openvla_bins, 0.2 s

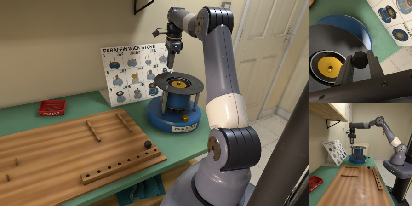R 74 -186 1109, -11 85 52, -14 -53 84, 28. Base. Camera 650, 10 -85 -51

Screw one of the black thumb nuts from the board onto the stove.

129 129 128 128 128 128 47 128 128 128
